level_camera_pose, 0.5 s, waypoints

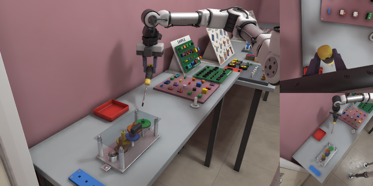R 47 333 908, 2 100 5, 96 -1 -28, 32. Base. Camera 1275, 0 44 90, 100 -1 0
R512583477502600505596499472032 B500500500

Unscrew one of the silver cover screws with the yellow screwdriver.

R506570462488570570598500518000
